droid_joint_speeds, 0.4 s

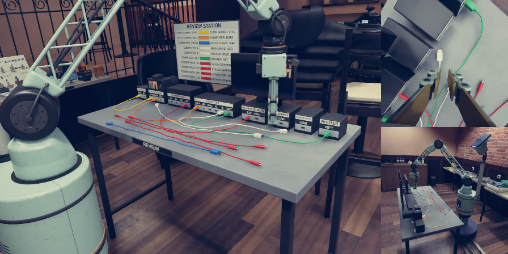R joints 27 39 98 0 43 35, 738 -361 72, 0 0 -100, -88 -48 0, 20. Torso joints 17. Base. Camera -251 -874 466, 67 65 -36, 67 -74 -8

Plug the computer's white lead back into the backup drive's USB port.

[-0.06, 0.08, -0.02, -0.01, -0.07, 0.73, 0.89, 0.000, 0.000, 0.000, 0.000]
